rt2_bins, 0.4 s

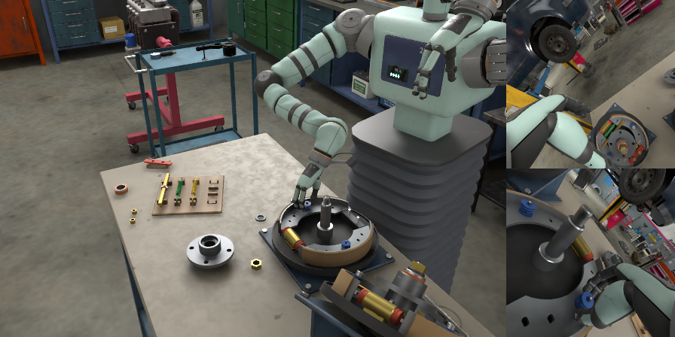R 403 -51 81, 1 -1 -100, 100 0 1, 25, tips 12 21 105, 20 59 105, 6 59 105. L 444 280 528, 0 0 -100, -100 0 0, 81, tips 13 10 103, 18 -89 104, 3 -90 105. Base. Camera 1151 668 814, -53 -68 -51, -77 63 -3

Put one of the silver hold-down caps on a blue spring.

0 128 128 132 128 128 128 163 128 128 128 128 127 128 128 128 128 128 128 128 128 128 128 0 128 128 128 128 128 128 128 128 128 128 128 128
